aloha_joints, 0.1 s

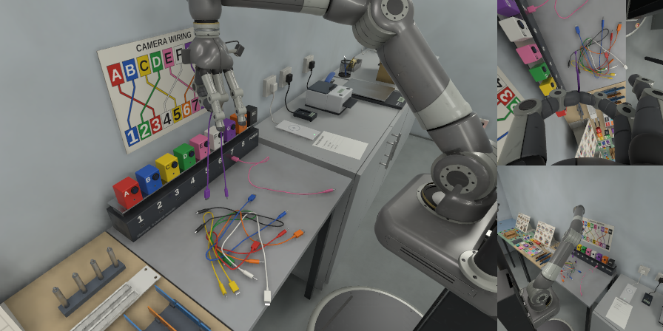R joints 1 43 63 61 -69 116 -162, 578 335 1219, -10 8 -99, -99 10 11, 0, tips 0 -12 158, 30 94 176, 0 6 160, -30 95 176. Torso joints 773. Base. Camera 1 725 1558, 59 -54 -60, -67 -75 1
[0.026, 0.745, 1.099, 1.071, -1.198, 2.025, -2.822, 0.00, 0.000, -0.012, 0.158, 0.030, 0.094, 0.176, 0.000, 0.006, 0.160, -0.030, 0.095, 0.176, 0.773, 0.000, 0.000, 0.000]

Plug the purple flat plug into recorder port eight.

[0.079, 0.723, 1.102, 1.084, -1.196, 2.040, -2.863, 0.00, 0.000, -0.002, 0.152, 0.030, 0.094, 0.176, 0.000, -0.010, 0.151, -0.030, 0.095, 0.176, 0.772, 0.000, 0.000, 0.000]
